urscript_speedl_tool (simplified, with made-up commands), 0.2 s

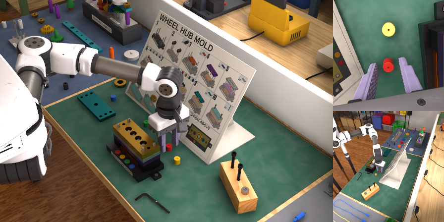R 6 958 1005, 0 100 0, -80 0 -60, 36. Base. Camera 1861, 0 64 77, 100 0 0

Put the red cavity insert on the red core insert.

speedl(in_tool([0.004, -0.002, 0.003, 0.00, 0.00, 0.00]), a=5)
rq_move(255)
set_base([0.000, 0.000, 0.00])
